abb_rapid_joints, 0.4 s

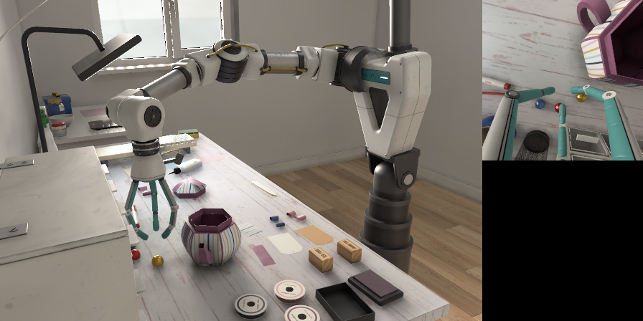R joints 106 4 -126 43 -58 74 135, 719 11 54, 0 0 -100, 24 97 0, 37, tips 0 -25 200, 21 13 200, -22 12 199. Torso joints 261. Base. Camera 821 901 532, -33 -89 -33, -93 36 -3
MoveAbsJ [105.6,4.1,-125.5,43.1,-57.5,73.9,135.2], vmax, fine, tool0;
g_MoveTo 37.1;
Set_thumb [0.0,-25.0,199.7];
Set_index [21.5,12.6,199.7];
Set_middle [-21.7,12.4,199.4];
Set_torso [260.7];
Set_base [0.0,0.0,0.0];

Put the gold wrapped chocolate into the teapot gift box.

MoveAbsJ [101.9,-1.9,-126.5,34.6,-55.8,74.6,146.2], vmax, fine, tool0;
g_MoveTo 36.9;
Set_thumb [0.0,-24.5,199.2];
Set_index [21.2,12.4,199.1];
Set_middle [-21.3,12.2,199.2];
Set_base [0.0,0.1,0.0];
